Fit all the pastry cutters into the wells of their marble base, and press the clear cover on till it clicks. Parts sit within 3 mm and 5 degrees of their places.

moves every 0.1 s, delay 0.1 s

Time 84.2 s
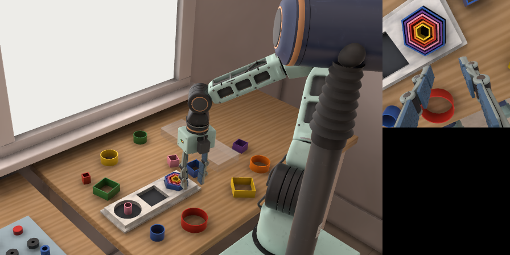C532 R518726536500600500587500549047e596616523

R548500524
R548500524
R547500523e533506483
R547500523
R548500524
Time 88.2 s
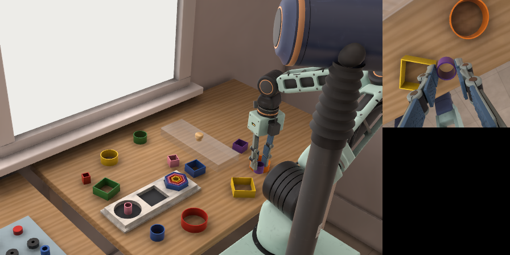C532 R567723559501600500587499549031e627619504

R452500476
R451500476
R452500476
R453500477e471497517
R452500477e468499518
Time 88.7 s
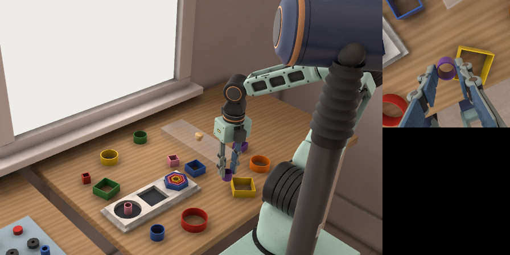C532 R540723546501600500587499549031e612615513

R452500476e465498517
R451500476e462498517
R453500476
R453500476
R452500477
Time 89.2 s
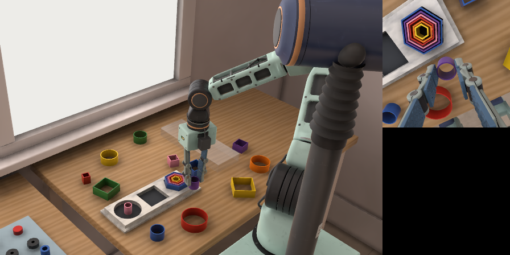C532 R514723534501600500587499549031e592614523

R451500477
R452500477
R453499476
R453500477e458509504
R458500480
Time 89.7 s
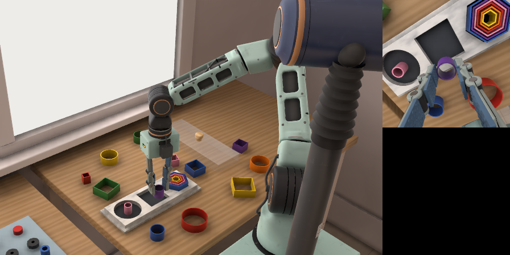C532 R488723521501600500587499549031e566615528

R465500483
R474500487
R481501491
R489502495
R494503497
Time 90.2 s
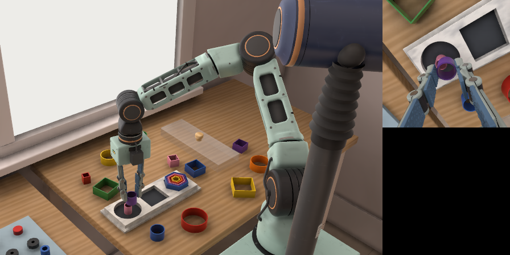C532 R470724513501600500587499549031e550619528

hold
hold
hold
hold
R500502499
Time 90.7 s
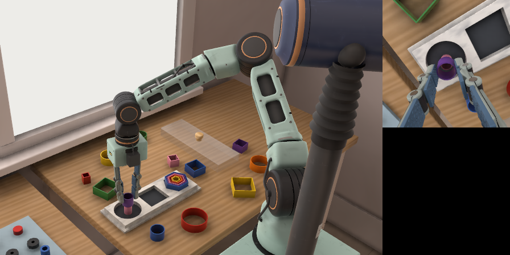C532 R469724513500600500587500549031e548620528

R500504499
R500508500
R500511500
R500514500
R500514500
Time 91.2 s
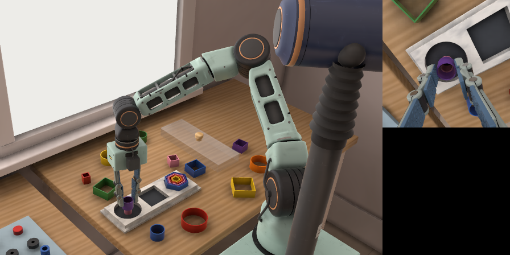C532 R469728512500600500587500549031e547621529

R500511499
R500508500
R500504500
R500501500
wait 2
R500501500500500500510
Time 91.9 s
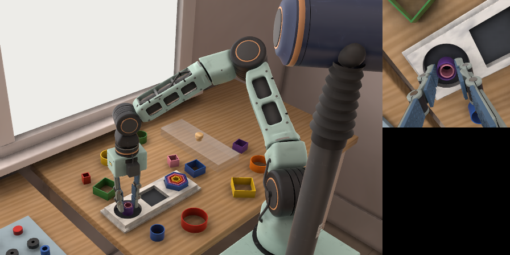C532 R469732512500600500587500549031e546624530

R500501500500500500508
hold
hold
R501494500
R501485499
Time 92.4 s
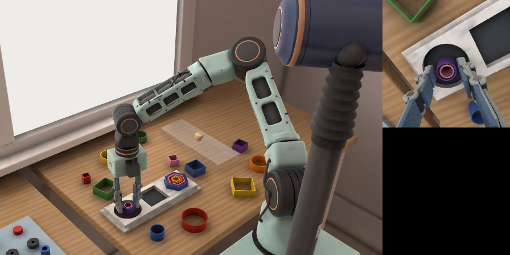C532 R469733512500600500587500549039e546624530

R508482493500498500516
R520487483500494500500
R530493474500490500500
R535497469500488500500e521487496
R535499470500488500500
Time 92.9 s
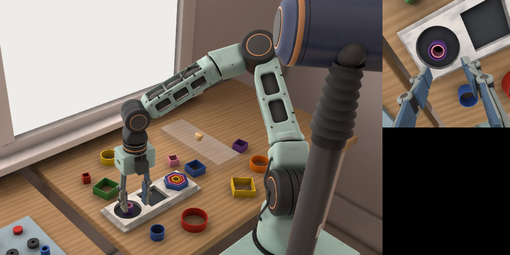C532 R476726506500600500583500556056e552617527

R530500474499489500500
R523501480499492499500
R516503486499495499500
R509503492
hold
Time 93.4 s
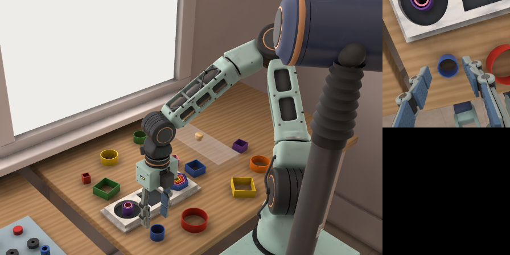C532 R491727493500600500572500570055e560612524

hold
R500501500
hold
R500506500
R501515500
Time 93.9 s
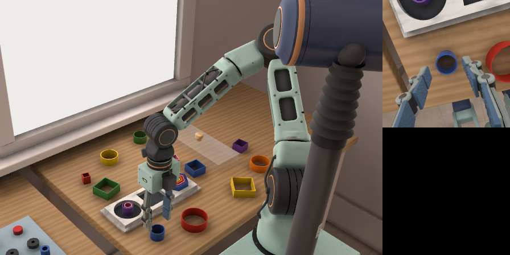C532 R492727492500600500571500570055e560612525

R501520500
R501517500
R500510500
R500505500
hold
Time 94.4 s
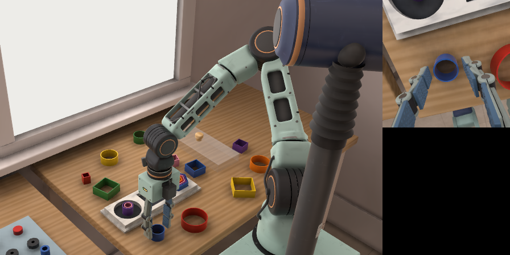C532 R492735492500600500571500570055e556615526

hold
R500499500500499500482
hold
R500500500
hold
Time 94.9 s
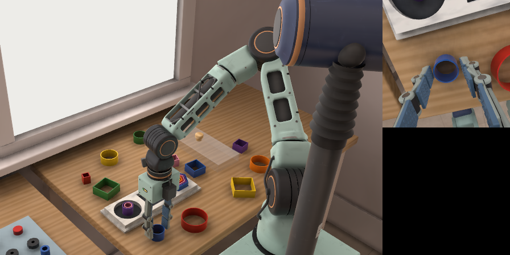C532 R492735492500600500571500571043e556615527

hold
hold
R500494500500500500496
R499484501
R493477506
R484474514e506499500
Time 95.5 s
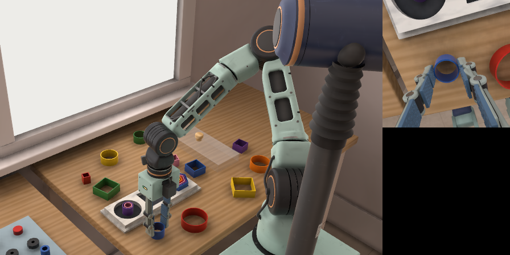C532 R492732492500600500571500571040e557614526

R474479522e498506504
R467488529e488512507
R465497530e482515508
R468500528e482514507
R475501522e485511504
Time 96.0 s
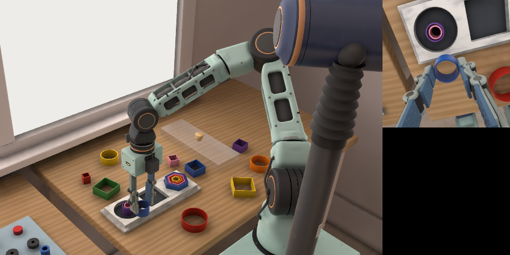C532 R478723504501600499571500571040e555617528

R481501516e489508502
R488502511e493506502
R493503506e496503501
Re498502501
R499501500501501500500
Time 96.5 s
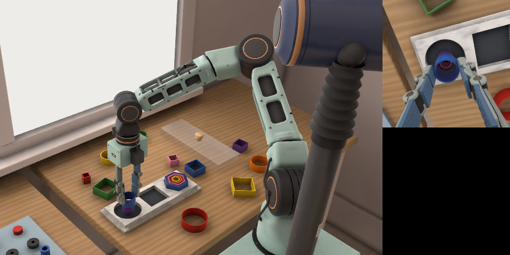C532 R469724512500600499571500571040e549622530

hold
hold
R500502500
R500504499
R500508499
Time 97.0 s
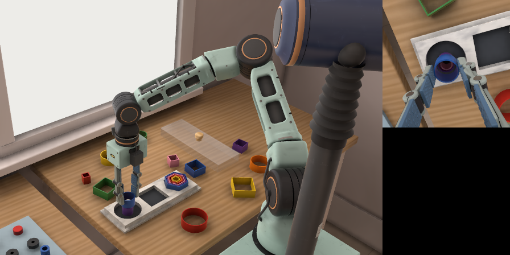C532 R469725513500600500571500570040e549622530

R500511499
R500514500
R500514501
R500512500
R500508500
